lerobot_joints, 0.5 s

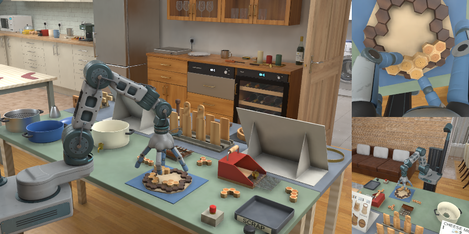R joints -4 19 12 117 0 51 117, 547 -75 83, -1 0 -100, -67 -74 1, 47, tips 0 -32 157, 105 0 153, 0 34 158, -103 0 153. Torso joints 498. Base. Camera -206 -1278 765, 54 78 -31, 82 -57 0
{"j1.pos": -3.7, "j2.pos": 18.5, "j3.pos": 12.3, "j4.pos": 116.9, "j5.pos": 0.1, "j6.pos": 51.5, "j7.pos": 117.0, "grip.pos": 29, "thumb_x.pos": 0.0, "thumb_y.pos": -31.8, "thumb_z.pos": 157.3, "index_x.pos": 104.8, "index_y.pos": 0.0, "index_z.pos": 152.6, "middle_x.pos": 0.0, "middle_y.pos": 34.3, "middle_z.pos": 157.5, "ring_x.pos": -102.6, "ring_y.pos": 0.0, "ring_z.pos": 153.3, "t1.pos": 498.3, "forward.pos": 0.0, "left.pos": 0.0, "turn_left.pos": 0.0}

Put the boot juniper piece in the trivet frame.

{"j1.pos": -3.9, "j2.pos": 19.0, "j3.pos": 14.7, "j4.pos": 118.8, "j5.pos": -0.1, "j6.pos": 46.5, "j7.pos": 117.9, "grip.pos": 20, "thumb_x.pos": 0.0, "thumb_y.pos": -27.2, "thumb_z.pos": 156.0, "index_x.pos": 104.9, "index_y.pos": 0.0, "index_z.pos": 152.6, "middle_x.pos": 0.0, "middle_y.pos": 27.3, "middle_z.pos": 154.7, "ring_x.pos": -102.4, "ring_y.pos": 0.0, "ring_z.pos": 153.4, "t1.pos": 498.4, "forward.pos": 0.0, "left.pos": 0.0, "turn_left.pos": 0.0}
